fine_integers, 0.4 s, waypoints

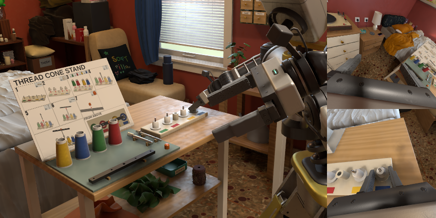R 280 -605 839, 62 -41 -67, -56 -83 0, 38. L 299 381 1184, 88 -9 -46, -3 -99 12, 110. Base. Camera 371 958 1407, 2 -94 -34, -100 -1 -4
27975,-60543,83915,25547,-7742,11402,3756,29861,38103,118362,25853,540,15576,11000,0,0,0

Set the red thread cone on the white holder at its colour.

27105,-58782,85945,25830,-7298,11458,6156,29866,38103,118361,25854,540,15577,11000,1,8,4
